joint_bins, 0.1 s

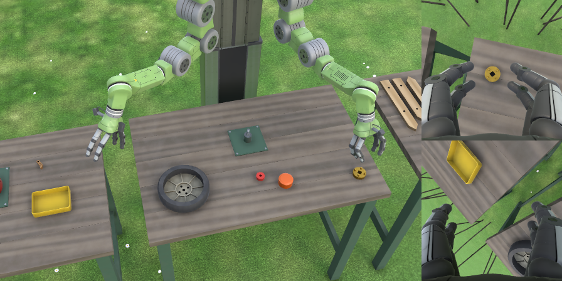R joints 50 -13 90 35 148 102 -36, 434 -619 184, 30 -36 -88, -62 63 -47, 126, tips 18 -74 147, 18 74 147, -18 74 147, -18 -74 147. L joints 14 -1 80 27 151 97 -123, 641 339 139, 40 10 -91, 19 -98 -3, 59, tips 18 38 146, 18 -37 147, -18 -37 147, -18 37 147. Torso joints 753. Base. Camera 1602 -488 1593, -62 14 -77, 23 97 0

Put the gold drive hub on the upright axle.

128 128 128 128 128 128 128 255 128 128 128 128 128 128 128 128 128 128 128 128 128 132 125 124 127 129 127 120 128 128 128 128 128 128 128 128 128 128 128 128 128 128 128 128
